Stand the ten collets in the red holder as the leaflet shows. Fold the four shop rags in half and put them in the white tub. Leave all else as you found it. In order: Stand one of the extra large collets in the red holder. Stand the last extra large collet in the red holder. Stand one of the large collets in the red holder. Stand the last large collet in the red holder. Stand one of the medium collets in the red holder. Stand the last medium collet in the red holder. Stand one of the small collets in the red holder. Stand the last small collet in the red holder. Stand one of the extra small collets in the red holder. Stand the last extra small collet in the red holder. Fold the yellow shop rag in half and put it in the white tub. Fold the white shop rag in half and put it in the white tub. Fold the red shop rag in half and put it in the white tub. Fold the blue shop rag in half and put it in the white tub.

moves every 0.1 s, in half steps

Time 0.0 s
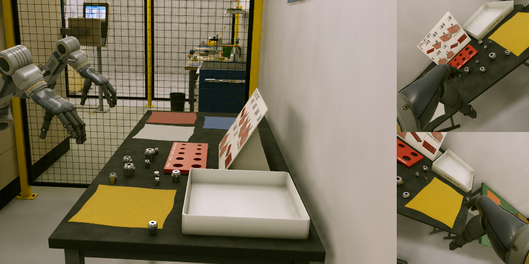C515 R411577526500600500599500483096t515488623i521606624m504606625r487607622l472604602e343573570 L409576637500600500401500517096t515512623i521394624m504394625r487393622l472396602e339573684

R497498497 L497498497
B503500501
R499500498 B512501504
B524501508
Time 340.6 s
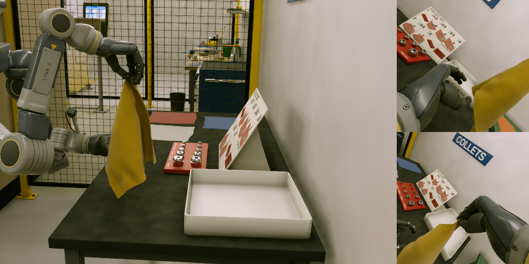C515 R461535519535591524575458551000t515544624i522552626m505547625r488547622l472549610e408570470 L453591541567512426425508434042t515482624i524425626m506425625r491460566l479461560e369628620

hold
hold
hold
hold
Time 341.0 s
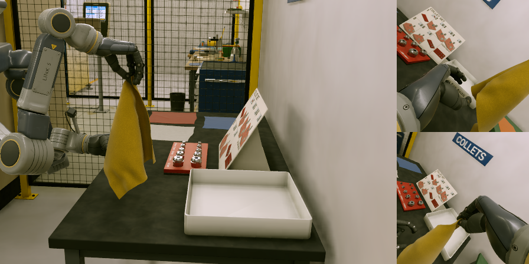C515 R461535519535591524575458551000t515544624i522552626m505547625r488547622l472549610e408570470 L453591541567512426425508434042t515482624i524425626m506425625r491460566l479461560e369628620

hold
hold
hold
hold
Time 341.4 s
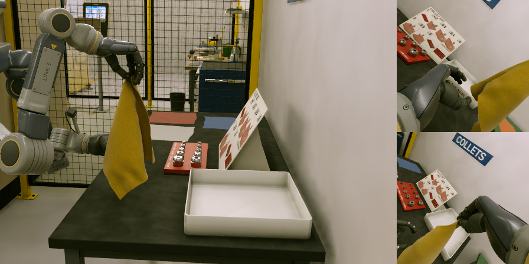C515 R461535519535591524575458551000t515544624i522552626m505547625r488547622l472549610e408570470 L453591541567512426425508434042t515482624i524425626m506425625r491460566l479461560e369628620

hold
hold
R498500501500498500500 L497496503500504500500t500494500i500505500m500505500
R498500501500494500500 L498492508502508501500
R498502501500492500500 L499488510501514502500i500506500m500505500e494500515
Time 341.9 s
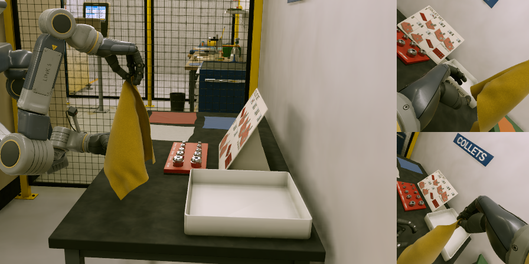C515 R461535519534591525574458553000t515544624i522552626m505547625r488547622l472549610e408571470 L453590541564513425424509436034t515478624i524428626m506429625r491460566l479461560e368628620

R498504501500490500500 L500486515503518503500t500499500i500501500m500501500e495500519
R498504501500488500500 L500484515504520501500t501490498i499505499m500505499r500500499l500500499
R498504501501488498500 L498482514504520501500t500498500i500502500m500502500r499500500l501500500
R498504501501488498500 L498480514504520501500t501492498i500506499m500505498r500500499l500500499
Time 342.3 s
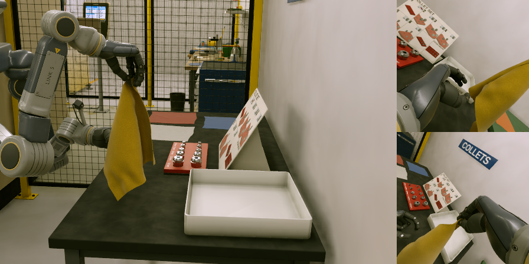C515 R461536519532591528569458559000t515544624i522551626m505547625r488547622l472549610e408572470 L453587544553516417415509448023t515471624i523433625m506433625r490460565l479461559e367628624

R498504499500488500500 L499482512504520501500t500503501i500499500m500499500r500500501l500500501
R498504501500488500500 L501482511503520503500i500499500m500499500
R499504502500490500500 L501482511503520503500
R499504502500488500500 L501480511504520501500
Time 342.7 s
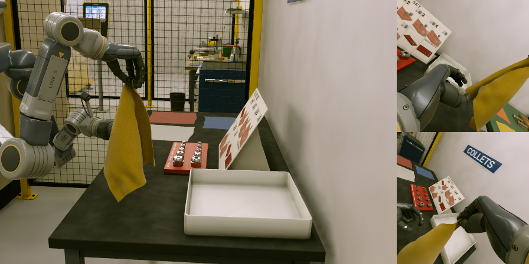C515 R461537519530590530564457564000t515544624i522551626m505547625r488547622l472549610e408573471 L453584546539519410408508462026t515473624i523433625m506433625r490460566l479461560e372625632

R498504501500488500500 L502480509504520501500e547464555
R496504501500488500500 L502480507505520504500e549456557
R498502499500488500500 L503480505505520504500e545454554
R498502499500488500500 L503480503503520503500e544450552
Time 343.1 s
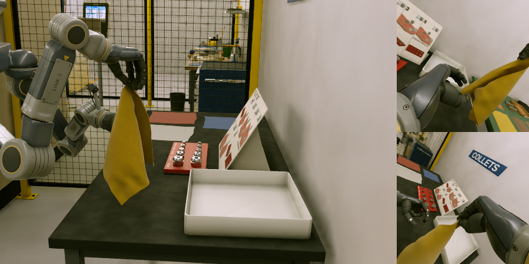C515 R461538519527591533558457570000t515544624i522551626m505547626r488547622l472549610e408574471 L453579547525523406403508477026t515474624i523433625m506432625r490460566l479461560e382617643

R498504499498488499500 L504482501503520503500e542446549
R498504501500488500500 L504480501504520501500e539442546
R498504501500488500500 L504480499504520501500e538438544
R498504499500488500500 L505480497503518503500e536434541
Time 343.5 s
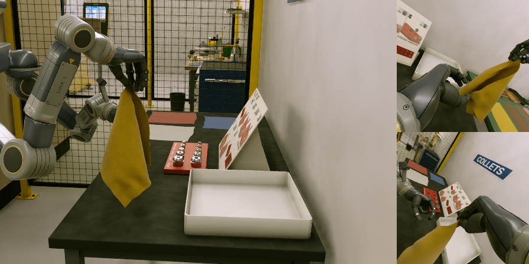C515 R461540519524591535551458575000t514544623i522551626m505547626r488547622l472549610e408574472 L454576547510526404401507492026t515474624i523433625m506432625r490460566l479461560e390604654

R498504499500488500500 L505480497503518503500e534432536
R498504499500488500500 L505480497504520501500e533430532
R498504499500488500500 L505482495504520501500
R498504499500488500500 L506482493503520503500
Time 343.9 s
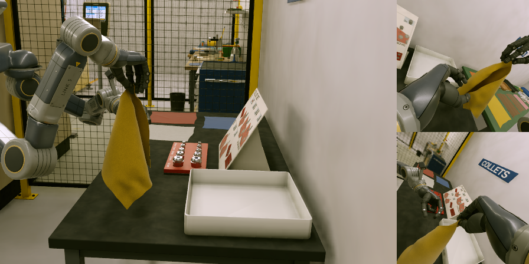C515 R461541519520591537544458579000t514544623i522551626m505548626r488547622l472549610e409574472 L455572546495529404400505506026t515474624i523433625m506432625r490460566l479461560e397589661

R498502501500488500500 L506482493503520503500
R498502499500488500500 L506480493504520501500
R498504499501488498500 L507480491504520501500
R498504501501488498500 L505482491503520503500
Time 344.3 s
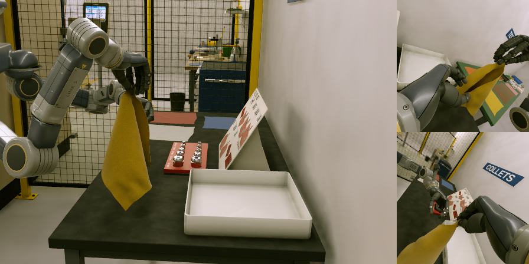C515 R461542519517591539536458583000t514544623i522551626m505548626r488547622l472549610e409573473 L457568544481532407402503522026t515474624i523433625m506432625r490460566l479461560e402580661

R498504499500490500500e501494498 L504482493503520503500
R498504499500490500500e498490491 L504482493503518503500
R498504499500490500500e498490491 L504484493504516501500
R498502501500492500500e498490491 L502488494502512501500
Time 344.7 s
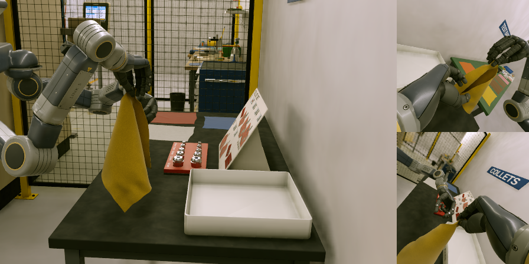C515 R461543519514591540530458586000t514544623i522550626m505548626r488547622l472549610e409572472 L458565543467534412406500535026t515474624i523433625m506432625r490460566l479461560e407579656

R498500499500494500500e496492491 L499492498500508500500
L498494499500504500500
R496498501 L498498499
hold
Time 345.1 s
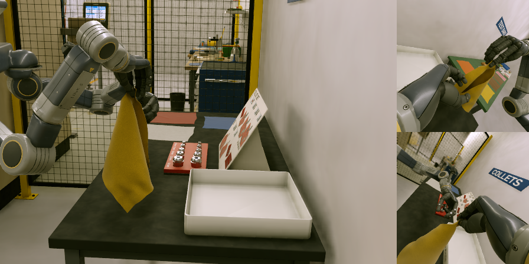C515 R461543519513591540527458586000t514544623i522550626m505548626r488547622l472549610e408571471 L458564542464534413408500539026t515474624i523433625m506432625r490460566l479461560e408579655

hold
hold
hold
hold
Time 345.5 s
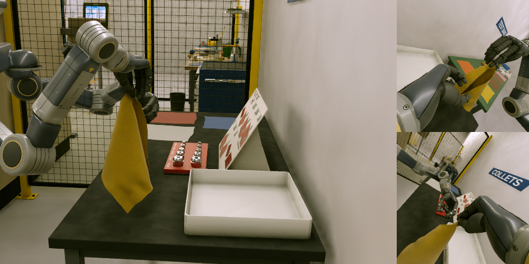C515 R461543519513591540528458586000t514544623i522550626m505548626r488547622l472549610e408571471 L458564542464534413408500539026t515474624i523433625m506432625r490460566l479461560e408579655

hold
hold
hold
hold
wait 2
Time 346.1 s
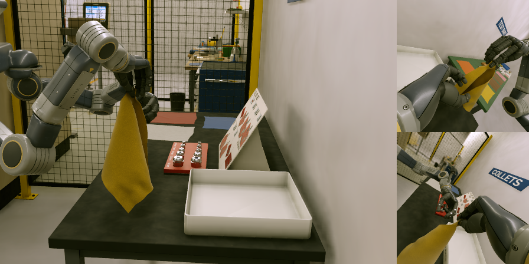C515 R461543519513591540528458586000t514544623i522550626m505548626r488547622l472549610e408571471 L458564542464534413408500539026t515474624i523433625m506432625r490460566l479461560e408579655

hold
hold
hold
hold
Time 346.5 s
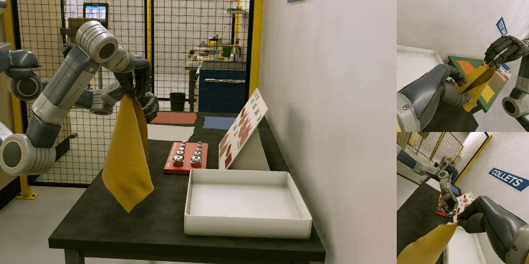C515 R461543519513591540528458586000t514544623i522550626m505548626r488547622l472549610e408571471 L458564542464534413408500539026t515474624i523433625m506432625r490460566l479461560e408579655

hold
hold
hold
hold
hold
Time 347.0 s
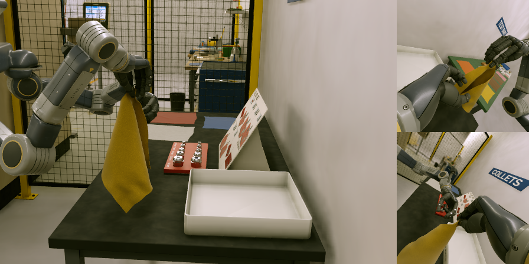C515 R461543519513591540528458586000t514544623i522550626m505548626r488547622l472549610e408571471 L458564542464534413408500539026t515474624i523433625m506432625r490460566l479461560e408579655

hold
hold
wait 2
L497496495t500498499
L494494490498498501500t501489497i500504499m500504499r500500499l500500498
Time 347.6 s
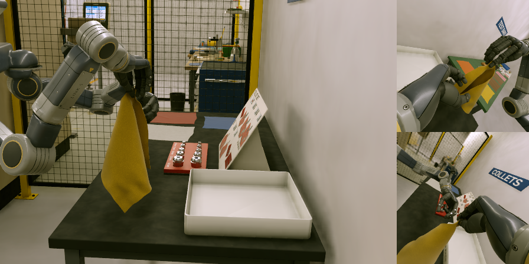C515 R461543519513591540528458586000t514544623i522550626m505548626r488547622l472549610e408571471 L458563542464533413408500538025t515472624i523433625m506432625r490460566l479461560e408579654

L492492483496496501500t500498500i500502500m500502500r499500500l500500499
L491492479496496501500t500492498i500504499m500503499r500500499
L491490479495494503500t502481494i499510498m500509497r500500497l501500498e507488496
L492490477495494503500t500499500i500501500m500501500r500499500l501500500e507486498
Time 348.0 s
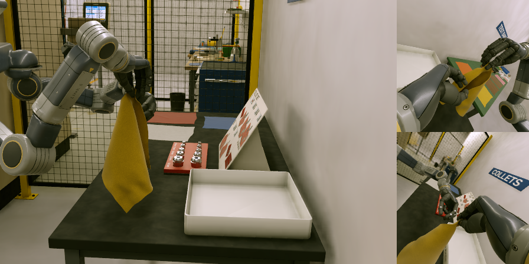C515 R461543519513591540528458586000t514544623i522550626m505548626r488547622l472549610e408571471 L457561537467530411406500535003t516457620i523441624m506440623r490460564l479461558e409577654

L492492477496494501500t501493498i499504499m500505499r500499499l500500499e508490494
L490494476496496501500t498514505i501495502m500496503r500500502l500500502e508494492
L490496476496498501500t499510503m500497502e508494492
L490496476496498501500
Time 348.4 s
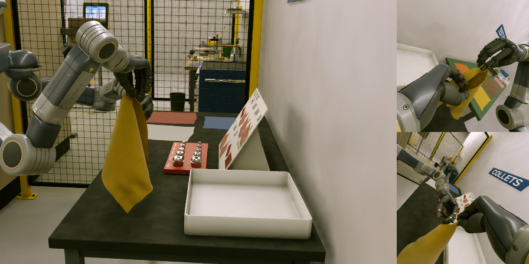C515 R461543519513591540528458586000t514544623i522550626m505548626r488547622l472549610e408571471 L455560532469527409405500532017t515468624i524437625m506437625r490460566l479461560e411575652

L488498476
L488502476t500502500
L490504476
L490504476
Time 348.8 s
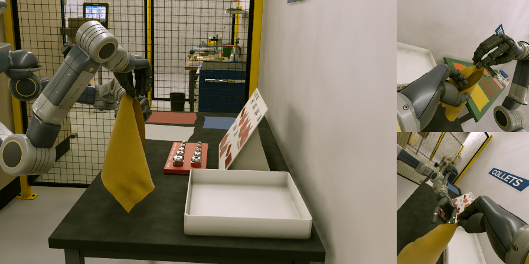C515 R461543519513591540528458586000t514544623i522550626m505548626r488547622l472549610e408571471 L453561526469526408405500532020t515471624i524436626m506436625r490460566l479461560e413574650

L491504479
L492504483
L494504486
L492502490
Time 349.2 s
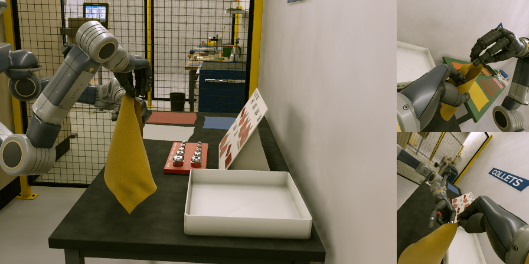C515 R461543519513591540528458586000t514544623i522550626m505548626r488547622l472549610e408571471 L452562522469526408405500532020t515471624i524436626m506436625r490460566l479461560e415573647

hold
hold
hold
hold
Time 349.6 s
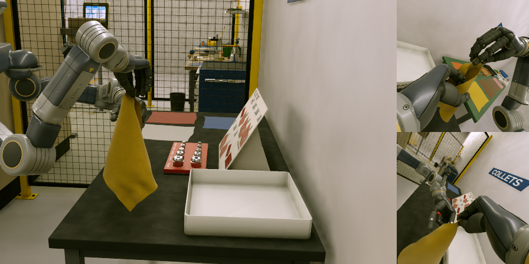C515 R461543519513591540528458586000t514544623i522550626m505548626r488547622l472549610e408571471 L452562522469526408405500532020t515471624i524436626m506436625r490460566l479461560e415573647

hold
hold
hold
hold
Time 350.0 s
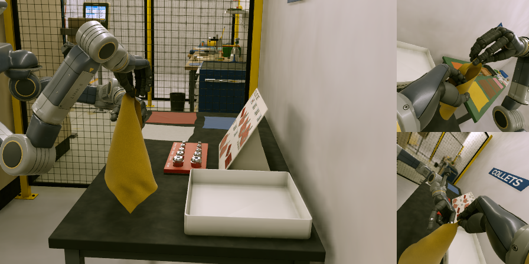C515 R461543519513591540528458586000t514544623i522550626m505548626r488547622l472549610e408571471 L452562522469526408405500532020t515471624i524436626m506436625r490460566l479461560e415573647

hold
hold
hold
hold
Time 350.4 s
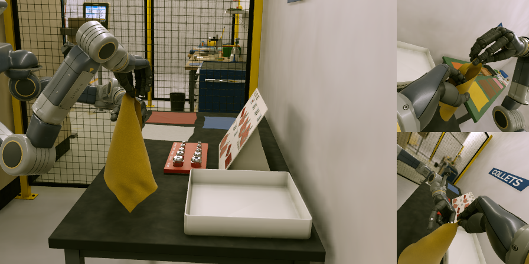C515 R461543519513591540528458586000t514544623i522550626m505548626r488547622l472549610e408571471 L452562522469526408405500532020t515471624i524436626m506436625r490460566l479461560e415573647

hold
hold
hold
hold
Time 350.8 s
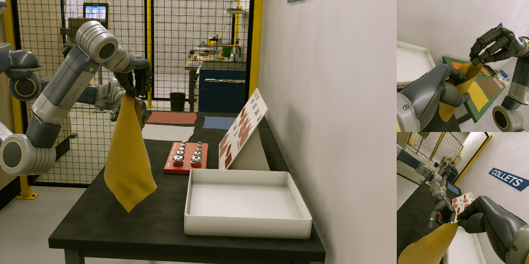C515 R461543519513591540528458586000t514544623i522550626m505548626r488547622l472549610e408571471 L452562522469526408405500532020t515471624i524436626m506436625r490460566l479461560e415573647

hold
hold
hold
hold
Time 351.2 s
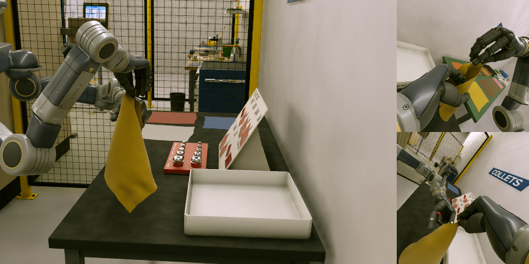C515 R461543519513591540528458586000t514544623i522550626m505548626r488547622l472549610e408571471 L452562522469526408405500532020t515471624i524436626m506436625r490460566l479461560e415573647

hold
hold
hold
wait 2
Lt500495500i500506500m500505500
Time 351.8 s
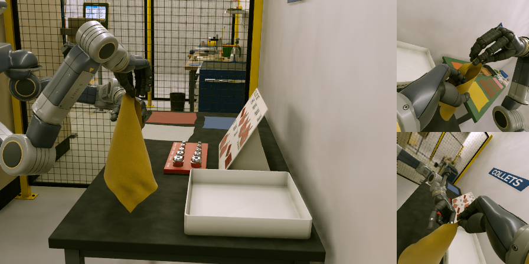C515 R461543519513591540528458586000t514544623i522550626m505548626r488547622l472549610e408571471 L452562522469526408405500532020t515471624i524436626m506436625r490460566l479461560e415573647

hold
Lt500495500i500506500m500505500
Lt500496500i500506500m500505500
Lt500496500i500506500m500505500
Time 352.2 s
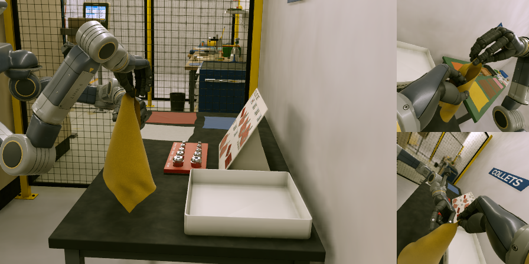C515 R461543519513591540528458586000t514544623i522550626m505548626r488547622l472549610e408571471 L452562522469526408405500532008t515465624i524443626m506442626r490460566l479461560e415573647

Lt500496500i500507500m500505500
Lt500495500i500507499m500505500
Lt500495500i499506499m500505500
Lt500495500m500506500
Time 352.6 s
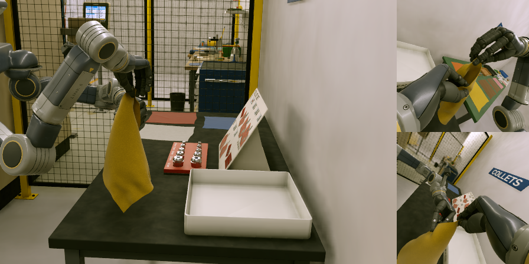C515 R461543519513591540528458586000t514544623i522550626m505548626r488547622l472549610e408571471 L452562522469526408405500532000t515462625i525449626m506448626r490460566l479461560e415573647

Lt500493499m500506499
Lt501490497i498505498m500504497
Lt503475490i496512495m499511493r500500498l500500498
Lt505462480i494519491m498518488r500500497
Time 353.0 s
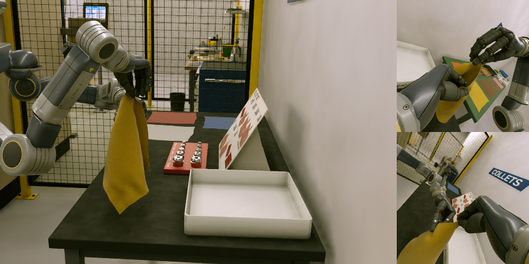C515 R461543519513591540528458586000t514544623i522550626m505548626r488547622l472549610e408571471 L452562522469526408405500532000t515460625i524450626m507449626r490460566l479461559e415573647

Lt505459477i493521490m497519488l501500497
Lr500500497
Lt505462478r500500497l501499497
Lr500500497
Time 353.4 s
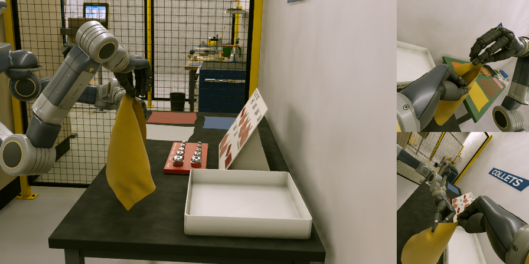C515 R461543519513591540528458586000t514544623i522550626m505548626r488547622l472549610e408571471 L452562522469526408405500532000t516457624i525450626m506452625r490460562l479461556e415573647

Lr500500497l500500498
Lr500500497l500500498
Ll500500498
Lr500499498l500499498
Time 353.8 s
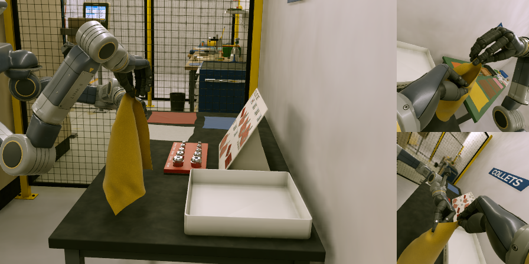C515 R461543519513591540528458586000t514544623i522550626m505548626r488547622l472549610e408571471 L452562522469526408405500532000t516457624i525450626m506452625r490460559l479460553e415573647

Ll500499498
Lr500499499
Lr499499499l500499499
hold
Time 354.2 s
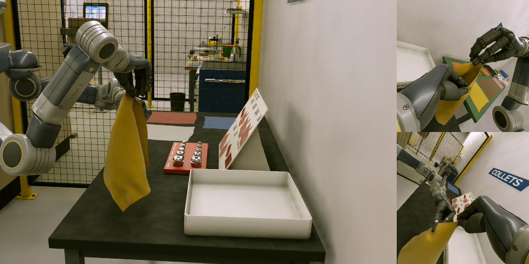C515 R461543519513591540528458586000t514544623i522550626m505548626r488547622l472549610e408571471 L452562522469526408405500532000t516457624i525450626m506452625r490459557l478459551e415573647

Lr499499499
Lr500499499
Lr500498499
hold
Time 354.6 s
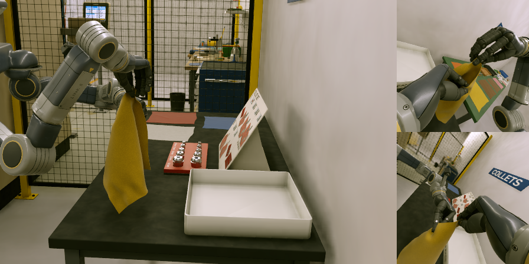C515 R461543519513591540528458586000t514544623i522550626m505548626r488547622l472549610e408571471 L452562522469526408405500532000t516457624i525450626m506452625r490458556l478458551e415573647

hold
hold
Lt503469484i494517492m498514492
Lt502477489i495514494m499510494l500500499
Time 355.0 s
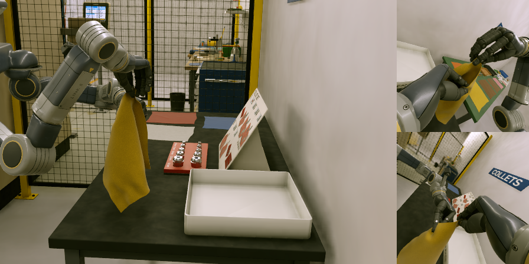C515 R461543519513591540528458586000t514544623i522550626m505548626r488547622l472549610e408571471 L452562522469526408405500532000t516457624i525450626m506452625r490457556l478458551e415573647

Lt501483493i496511495m499507496
Lt501487495i497509496m500505497
Lt501490496i496507497m502504498
Lt500492498i497507498m501503499l500500501
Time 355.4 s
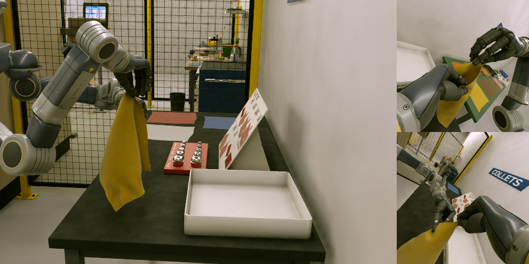C515 R461543519513591540528458586000t514544623i522550626m505548626r488547622l472549610e408571471 L452562522469526408405500532000t516457624i526449626m505451625r490457556l478458550e415573647

Lt500493498
Lt500494498i497506498m500503499r500501501l501500502
Lt499495498m500502499r500501502l501501502
Li498506498r500501503l501501502
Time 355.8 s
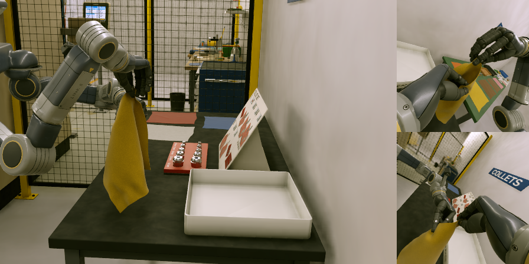C515 R461543519513591540528458586000t514544623i522550626m505548626r488547622l472549610e408571471 L452562522469526408405500532000t516458625i525448626m506452625r490458557l478459552e415573647

Lt499495498r500501503l501501502
Lt499495499l501501502
R498500501498502499500 L498500501502498501500r500501502
R498500501499504498500 L498500506504498499500l500500502
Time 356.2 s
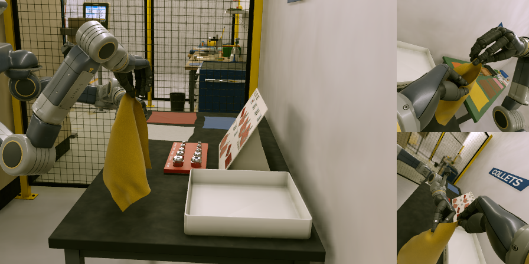C515 R461543519513591540528458586000t514544623i522550626m505548626r488547622l472549610e408571471 L452562522470526408405500531000t516458625i525449626m506451625r490459560l479460554e415572647

R496498501499506498500 L499502510505498497500t499496498e498488508
R496498501499508498500 L499502510504498499500r500500501e497488510
R495498503499510498500 L497502510506498500500
R498498501499510498500 L497504510506498500500i498505498
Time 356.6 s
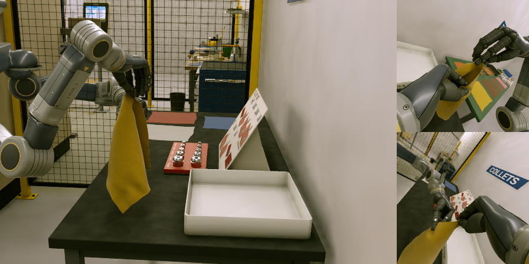C515 R461543519517591538533458585000t514544623i522551626m505548626r488547622l472549610e407572470 L452563524471530409405499530000t516459625i525449626m506452625r490459561l478460556e415569649

R498498501499508498500 L499504510507496498500t499495499m500501500
R496500501499508498500 L499502510505496497500
R496498501497510497500 L499502510504498499500
R498498501497510495500 L499504510506498500500m500501499r500500501
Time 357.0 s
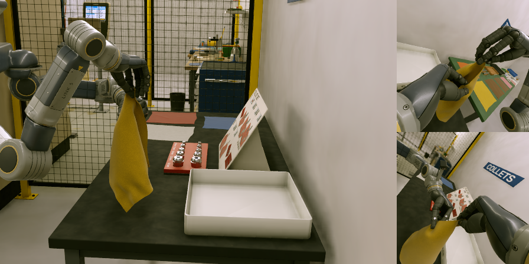C515 R461543519521591535538459583000t514544623i522551626m505548626r488547622l472549610e406574469 L453564526474534410404499528000t517459625i526448626m506451626r490459562l478460556e414567651

R497498503499508496500 L499504510507498498500
R496498501499508498500 L497504510507498498500
R496498501499508498500 L497502510506496500500
R496496501499510498500 L499502510506496500500
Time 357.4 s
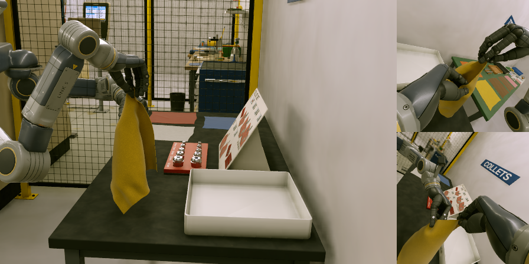C515 R461543519526591533542459581000t514544623i522551626m505548626r488547622l472549610e406575468 L453565528476539411403498525000t517458625i526448626m506451625r490459562l478460556e414564652

R498496501499510498500 L499504510505498497500
R498498501499508498500 L499504510505498497500
R496498501499508498500 L499504510506496500500
R496496499497510497500 L499504510506496500500
